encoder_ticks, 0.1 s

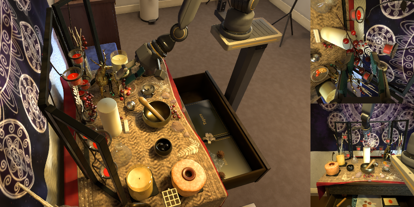R joints -27 31 1 117 -127 28 -127, 618 177 292, 79 1 -61, 61 8 79, 37. Camera 655 703 784, -17 -62 -77, -96 27 0
1741,2406,2064,3379,601,2365,608,37

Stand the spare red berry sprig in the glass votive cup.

1717,2392,2028,3390,594,2420,548,24
